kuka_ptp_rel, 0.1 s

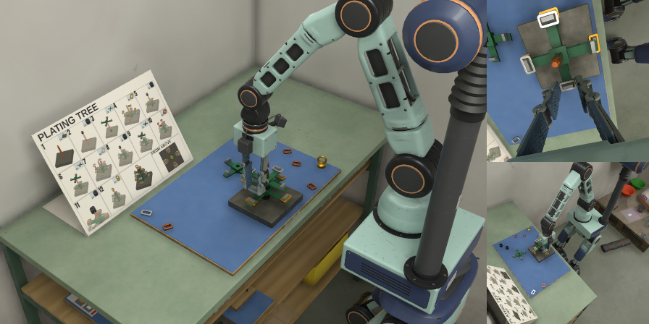R joints -5 21 2 122 -1 37 98, 425 52 116, 0 0 -100, -100 0 0, 31. Torso joints 378. Base. Camera -315 1052 1156, 48 -62 -61, -79 -61 0

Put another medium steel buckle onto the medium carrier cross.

GRIP(41.0)
